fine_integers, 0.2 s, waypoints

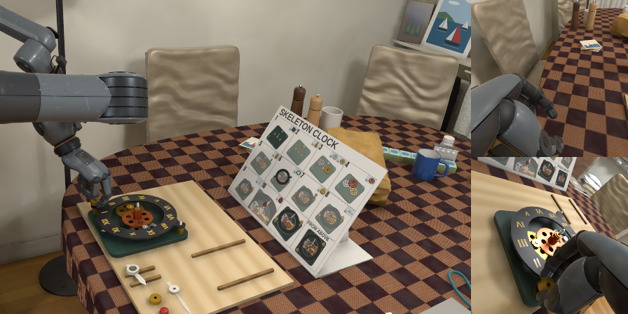R 400 -98 68, 1 -2 -100, 53 -85 2, 15, tips 16 30 123, 25 62 125, 6 63 125, -13 40 60. L 497 168 175, 18 -51 -84, -87 -48 11, 13, tips 16 -26 123, 25 -67 125, 6 -43 74, -13 -40 67. Base. Camera -12 -1092 736, 59 68 -44, 79 -61 11
40014,-9818,6807,30002,8675,112,1540,1620,3020,12315,2481,6151,12487,560,6270,12467,-1324,4023,6011,49672,16758,17525,23538,-13379,5946,1293,1630,-2565,12344,2531,-6688,12503,560,-4328,7440,-1311,-4029,6668,0,0,0

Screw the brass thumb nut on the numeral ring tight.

40052,-9858,6856,31204,1411,178,53,1886,4405,11916,2390,5253,12196,560,5543,12167,-1321,4072,5848,49592,16753,17525,23531,-13378,5952,1354,1637,-2551,12347,2475,-6697,12500,560,-4329,7450,-1313,-4029,6678,-19,-3,1
